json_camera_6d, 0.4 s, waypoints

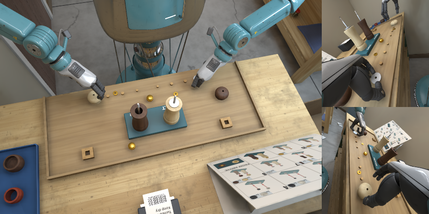R -240 -62 825, -3 41 91, 86 48 -18, 64, tips 15 7 125, 24 86 126, 6 86 125. L 142 -105 942, -22 31 93, 54 -75 38, 16, tips 18 -24 106, 17 -66 108, 6 -44 72. Base. Camera 819, 4 -41 -91
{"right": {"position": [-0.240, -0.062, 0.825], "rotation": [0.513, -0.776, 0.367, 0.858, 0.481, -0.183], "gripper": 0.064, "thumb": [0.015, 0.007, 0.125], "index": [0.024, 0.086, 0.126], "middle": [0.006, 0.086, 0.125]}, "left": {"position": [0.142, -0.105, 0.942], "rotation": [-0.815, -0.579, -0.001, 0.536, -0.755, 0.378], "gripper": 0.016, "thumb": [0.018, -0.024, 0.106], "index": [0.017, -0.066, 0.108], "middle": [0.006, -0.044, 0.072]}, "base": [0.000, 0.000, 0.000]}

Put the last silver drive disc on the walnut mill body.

{"right": {"position": [-0.240, -0.061, 0.825], "rotation": [0.513, -0.776, 0.366, 0.858, 0.481, -0.182], "gripper": 0.064, "thumb": [0.015, 0.007, 0.125], "index": [0.024, 0.086, 0.126], "middle": [0.006, 0.086, 0.125]}, "left": {"position": [0.142, -0.109, 0.933], "rotation": [-0.815, -0.579, -0.001, 0.536, -0.755, 0.379], "gripper": 0.001, "thumb": [0.017, -0.029, 0.105], "index": [0.019, -0.060, 0.106], "middle": [0.006, -0.044, 0.068]}, "base": [0.000, 0.000, 0.000]}
